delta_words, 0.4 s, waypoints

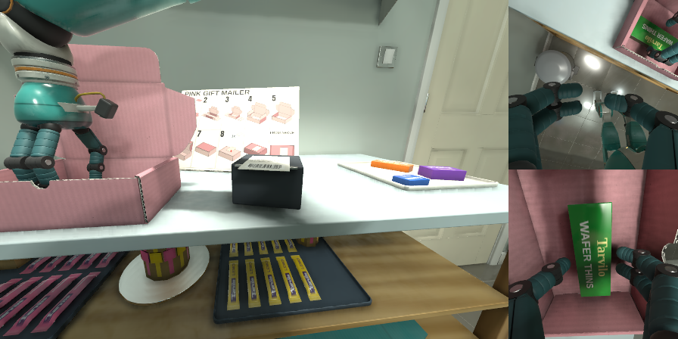R -296 89 270, 0 100 0, 11 0 -99, 57, tips 0 -37 145, 12 36 146, -12 36 146. L -414 -54 95, 2 98 17, 88 -10 47, 24, tips 0 21 130, 12 -20 131, -12 -20 131. Base. Head -28 14. Camera 935, 0 24 97, 100 0 0

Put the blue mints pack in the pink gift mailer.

R right 24 up 67 near 23 ccw 1 open 2t500499500i500502500m500502500 L right 1 down 1t500499499i500500500m500500500 B500500500 E502500
